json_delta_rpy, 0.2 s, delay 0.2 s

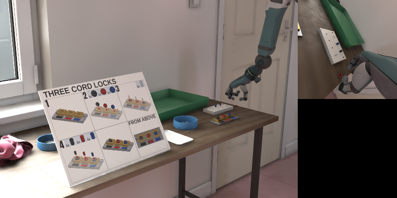R 479 -190 31, -4 -16 -99, 97 -23 0, 11, tips 17 28 107, 17 66 108, 6 43 74. Base. Camera 551 1752 563, 18 -95 -27, -98 -18 0

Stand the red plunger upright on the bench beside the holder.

{"arm": {"position": {"x": 0.3, "y": -0.2, "z": -2.7}, "grip": 0.10, "thumb": {"thumb_x": 0.0, "thumb_y": -2.1, "thumb_z": -0.4}, "index": {"index_x": 0.3, "index_y": -2.2, "index_z": -1.1}}}
